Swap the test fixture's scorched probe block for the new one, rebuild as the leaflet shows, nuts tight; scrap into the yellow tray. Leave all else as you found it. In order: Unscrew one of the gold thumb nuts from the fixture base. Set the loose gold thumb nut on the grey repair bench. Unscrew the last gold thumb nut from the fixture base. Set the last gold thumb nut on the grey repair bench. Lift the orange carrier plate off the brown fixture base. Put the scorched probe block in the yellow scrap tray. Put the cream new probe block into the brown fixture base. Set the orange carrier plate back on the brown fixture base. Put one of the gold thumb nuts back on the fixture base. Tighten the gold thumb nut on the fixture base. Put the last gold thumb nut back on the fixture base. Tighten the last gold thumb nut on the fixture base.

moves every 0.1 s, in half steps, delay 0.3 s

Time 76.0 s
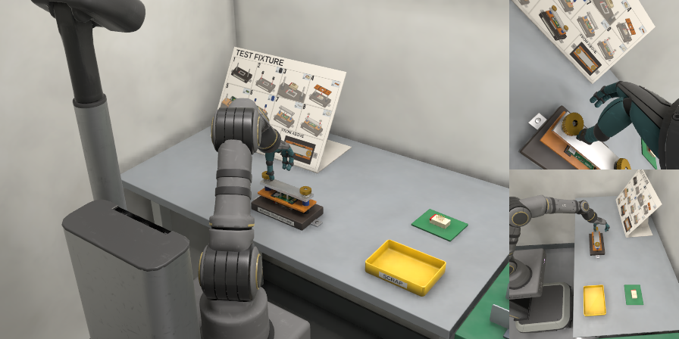C530 R506714615500600500565500576048t510510604i520571605m506571605e485637522

R474500514t504496501
R469500500502502500500t504494501
R469500490t504491501
R473500477500502500500t504488500
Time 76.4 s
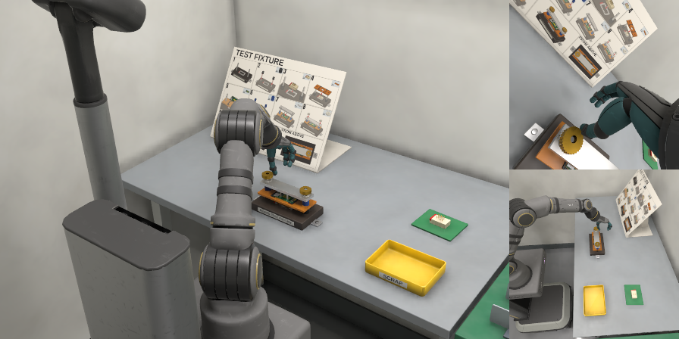C530 R505714619500600499565500576043t511516604i520571605m506571605e485639524

R481502469t503483500
R494502462500502500500t499480500
R510502463500502500500t494479500
R524500470500502500500t491484499
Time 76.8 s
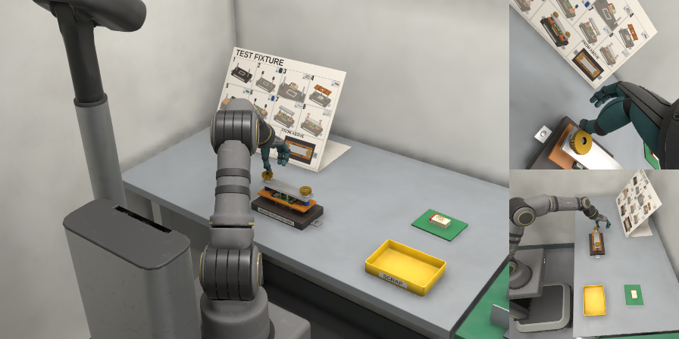C530 R501714619500600500566500575037t518521604i520571605m506571605e482638523

R533500481t490492499
R534500495500502500500t492498499
R530500506t498506501
R526498517t501509501
